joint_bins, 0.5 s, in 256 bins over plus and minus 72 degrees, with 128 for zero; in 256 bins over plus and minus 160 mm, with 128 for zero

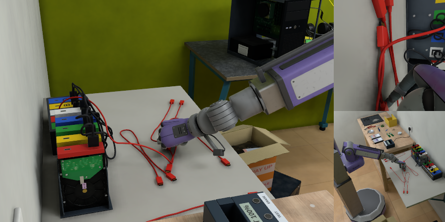R joints 28 62 31 -68 -31 24, 505 -375 13, -26 -69 -68, 95 -31 -4, 0, tips 15 36 122, 16 60 122, 7 33 78, -8 29 71, -16 30 61. Torso joints 705. Base. Camera 1085 437 604, -52 -74 -43, -82 57 2

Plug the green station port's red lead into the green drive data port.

128 134 118 137 125 118 0 127 123 130 127 135 130 128 127 125 128 127 125 128 128 126 128 128 128 128
